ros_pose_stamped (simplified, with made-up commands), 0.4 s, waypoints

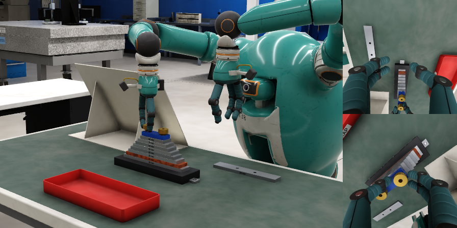R 539 -57 137, 0 0 -100, -47 -88 0, 33, tips 0 -26 145, 12 24 147, -12 25 147. L 475 192 200, 1 -1 -100, 98 18 1, 42, tips 0 30 146, 12 -29 147, -12 -29 147. Base. Camera 1454 1155 499, -62 -75 -21, -77 64 1
right_pose: {position: {x: 0.5385, y: -0.0570, z: 0.1370}, orientation: {x: -0.970, y: 0.241, z: 0.002, w: 0.001}}
right_gripper: {position: 0.0330}
right_thumb: {thumb_x: 0.0000, thumb_y: -0.0257, thumb_z: 0.1453}
right_index: {index_x: 0.0115, index_y: 0.0242, index_z: 0.1468}
right_middle: {middle_x: -0.0115, middle_y: 0.0246, middle_z: 0.1469}
left_pose: {position: {x: 0.4747, y: 0.1924, z: 0.2003}, orientation: {x: 0.642, y: 0.767, z: 0.001, w: 0.007}}
left_gripper: {position: 0.0419}
left_thumb: {thumb_x: 0.0000, thumb_y: 0.0301, thumb_z: 0.1455}
left_index: {index_x: 0.0115, index_y: -0.0289, index_z: 0.1467}
left_middle: {middle_x: -0.0115, middle_y: -0.0289, middle_z: 0.1467}
base: {forward: 0.0000, left: 0.0000, turn_left: 0.000}

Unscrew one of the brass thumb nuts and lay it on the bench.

right_pose: {position: {x: 0.5401, y: -0.0583, z: 0.1390}, orientation: {x: -0.751, y: 0.660, z: 0.002, w: -0.002}}
right_gripper: {position: 0.0327}
right_thumb: {thumb_x: 0.0000, thumb_y: -0.0258, thumb_z: 0.1452}
right_index: {index_x: 0.0115, index_y: 0.0240, index_z: 0.1469}
right_middle: {middle_x: -0.0115, middle_y: 0.0251, middle_z: 0.1469}
left_pose: {position: {x: 0.4750, y: 0.1912, z: 0.1998}, orientation: {x: 0.646, y: 0.764, z: 0.000, w: 0.006}}
left_thumb: {thumb_x: 0.0000, thumb_y: 0.0297, thumb_z: 0.1456}
left_index: {index_x: 0.0115, index_y: -0.0280, index_z: 0.1460}
left_middle: {middle_x: -0.0115, middle_y: -0.0280, middle_z: 0.1460}
base: {forward: 0.0005, left: 0.0002, turn_left: 0.000}
